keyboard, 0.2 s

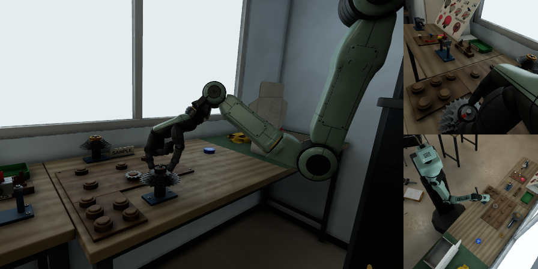R -101 237 606, -8 91 -40, -97 2 23, 22, tips 20 28 148, 20 86 150, 8 52 82, -13 50 73. Base. Camera 331, 1 23 97, 100 -6 0

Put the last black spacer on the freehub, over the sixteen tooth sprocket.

> f2 x15
